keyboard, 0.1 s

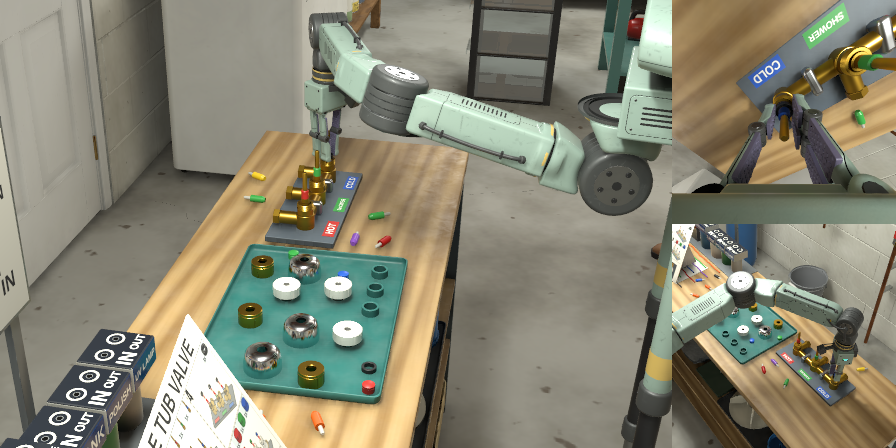R -8 782 1781, 0 100 0, -72 0 -69, 21. Camera 869, 1 47 88, 100 -1 0

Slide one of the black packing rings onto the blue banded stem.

> z10
